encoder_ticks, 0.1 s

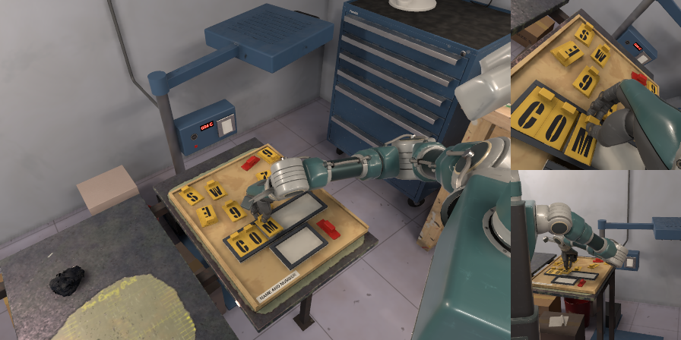R joints 28 48 -44 118 23 -90 72, 488 -201 54, -7 4 -100, 91 -41 -8, 7, tips 15 36 124, 23 58 125, 6 58 125, -10 42 56, -22 42 50. Torso joints 718. Camera 172 328 808, 38 -62 -69, -87 -50 -4
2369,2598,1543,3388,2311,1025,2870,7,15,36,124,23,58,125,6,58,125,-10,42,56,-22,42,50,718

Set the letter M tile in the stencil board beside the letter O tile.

2360,2598,1541,3384,2302,1038,2875,0,16,53,118,22,50,122,6,52,122,-10,42,56,-22,42,50,718
